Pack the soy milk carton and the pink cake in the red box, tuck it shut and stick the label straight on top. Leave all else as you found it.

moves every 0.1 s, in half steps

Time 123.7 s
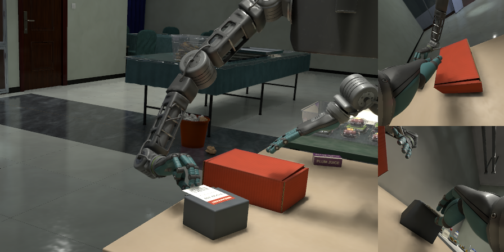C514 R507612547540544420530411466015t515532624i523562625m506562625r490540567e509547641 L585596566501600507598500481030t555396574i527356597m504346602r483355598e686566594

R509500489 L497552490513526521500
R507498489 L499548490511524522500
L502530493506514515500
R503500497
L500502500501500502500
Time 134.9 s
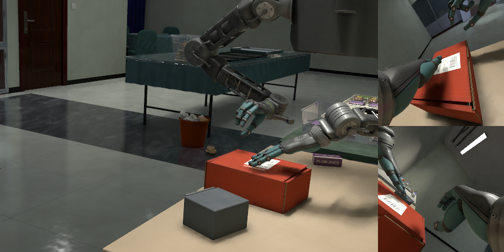C514 R544587624445563446470424442040t515519624i524574625m507574625r490540566e509533705 L574611581487599508599513492029t555396574i526356596m503348605r482356600e688569603

R412462568513484494500 L487502535496460499500m501498497r500500499e505510551
R409462566513484494500 L485502536496462499500r501501500e499510554
R416466560511486495500 L487502533496462499500r500497496e491510567
R445478539506492498500 L485502536498460499500e487508569
R480492516 L486502537496460499500e484504567
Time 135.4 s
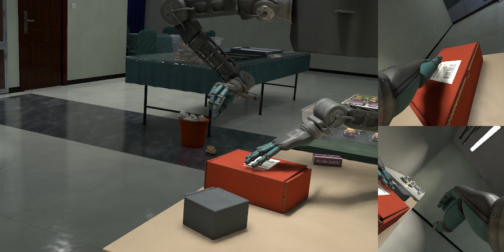C514 R525579639456571445474432432040t515519624i524574625m507574625r490540566e487499691 L571612588486599501596513523030t555396574i526356596m504346602r483359603e687572619

R501500502500500500500 L489502534496462499500
L487502535496462499500
L484504536496460499500
L487508535495464497500r500501500e473488571
L500530529495478497500r500497496e495494524
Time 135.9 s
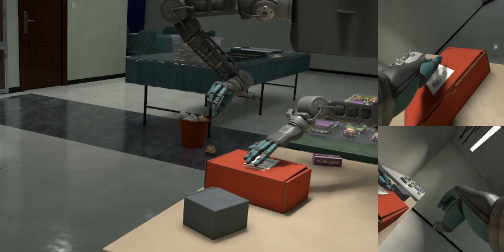C514 R524579640456571445475432431040t515519624i524574625m507574625r490540566e487498691 L567612598488599494582514555030t555396574i526356596m504346602r483358601e680570640

L508550519498492499500e510500499
L509542508500498500500
L506522505m500502503r500499498
L501488496i500501501m500503504
L500464492i501501501m500504505r500504503
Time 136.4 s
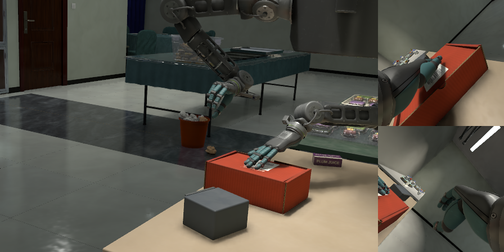C514 R524579639456571445475432432040t515519624i524574625m507574625r490540566e487499691 L567616601487599490578516560032t555396574i526356596m504344599r483355598e681570641

L511464509i501499498m500503504r499500499
L524484532i501498498r499500499
L530526539r500496495
L521554527m500500499
L509544510i500499498m500499499
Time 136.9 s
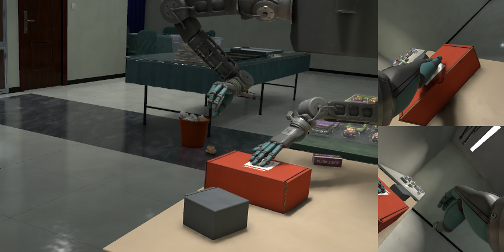C514 R524579640456571445475432432040t515519624i524574625m507574625r490540566e487499691 L571616606488599491578515560031t555396574i527356596m504345600r482356599e685569644

L504520505i500500499m500500499
L499486496i500500499m501503504r501504504
L496458493i499502502m501503504r500501501
L510460512m501503503r500500498e507498502
L527486536m500499498
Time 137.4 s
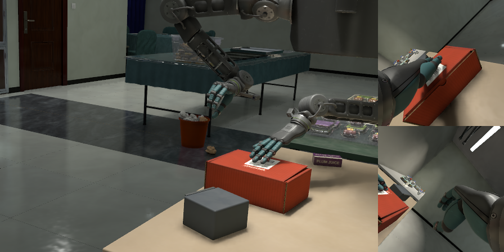C514 R524579639456571445475432432040t515519624i524574625m507574625r490540566e487499691 L571612606488599491578515560029t555396574i527356596m505347603r483358601e686569645

L531528541i500500501
L521554527m499497497
L507546510m500499498
L503518503m500504504
L499484496i500500499m500503503
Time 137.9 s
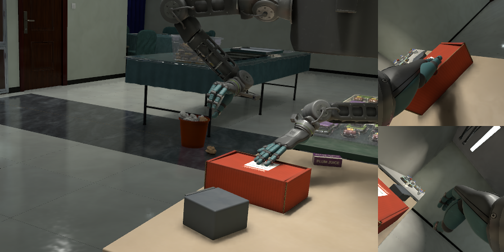C514 R524579639456571445475432432040t515519624i524574625m507574625r490540566e487499691 L576618612487599490578517560032t555396574i527355596m504343598r483354597e691567648

L496456493m500504504r500504504
L510458514i500501500m500503503r499499498
L528480538m500501501r500500499
L531514541m500499500r500496495
L519530522e520496503
